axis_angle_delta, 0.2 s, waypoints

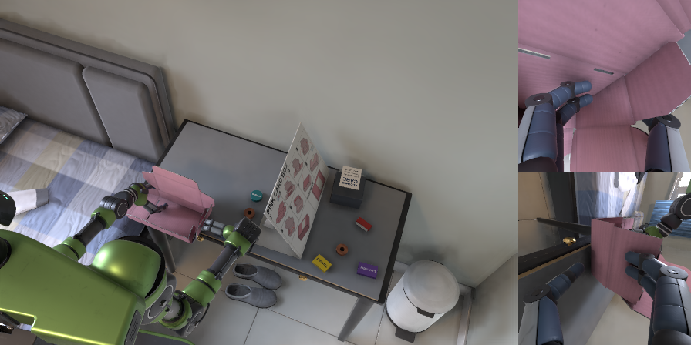R 513 -219 82, 24 83 -50, -7 52 85, 58, tips 0 -38 145, 12 37 146, -12 37 147. L 625 15 36, 34 -58 -74, 93 30 19, 39, tips 0 31 145, 12 -26 142, -12 -24 146. Base. Camera -199 -528 1633, 54 10 -84, 20 -98 1

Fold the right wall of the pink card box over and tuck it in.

right position: 0.5 1.2 0.1; rotation: -0.33 -0.03 -0.94 5.3; gripper: 5.9; thumb: 0.0 0.0 0.0; index: 0.0 0.0 0.0; middle: 0.0 0.1 0.0
left position: -0.1 0.5 -1.4; rotation: 0.82 -0.57 -0.08 3.3; gripper: 2.5; thumb: 0.0 -0.5 -0.1; index: 0.0 -0.1 0.4; middle: 0.0 0.0 0.0
base: 0.0 0.0 0.0
